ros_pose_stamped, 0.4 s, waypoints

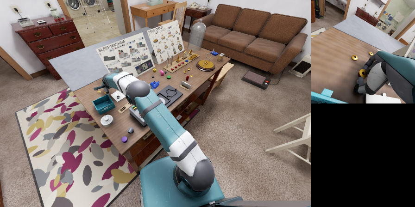R 724 379 -5, -4 20 -98, 98 22 0, 14, tips 17 23 105, 18 62 107, 6 44 74. Base. Head -13 51. Camera 14 156 652, 62 -14 -77, -23 -97 0
pose: {position: {x: 0.7236, y: 0.3789, z: -0.0049}, orientation: {x: -0.622, y: -0.776, z: -0.064, w: 0.080}}
gripper: {position: 0.0143}
thumb: {thumb_x: 0.0170, thumb_y: 0.0234, thumb_z: 0.1054}
index: {index_x: 0.0179, index_y: 0.0618, index_z: 0.1074}
middle: {middle_x: 0.0061, middle_y: 0.0436, middle_z: 0.0739}
base: {forward: 0.0000, left: 0.0000, turn_left: 0.000}
head: {pan: -0.229, tilt: 0.883}

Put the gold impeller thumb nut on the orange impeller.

pose: {position: {x: 0.7221, y: 0.3782, z: -0.0091}, orientation: {x: -0.622, y: -0.776, z: -0.062, w: 0.080}}
gripper: {position: 0.0096}
thumb: {thumb_x: 0.0169, thumb_y: 0.0270, thumb_z: 0.1055}
index: {index_x: 0.0183, index_y: 0.0575, index_z: 0.1066}
middle: {middle_x: 0.0060, middle_y: 0.0436, middle_z: 0.0709}
base: {forward: 0.0001, left: 0.0000, turn_left: 0.000}
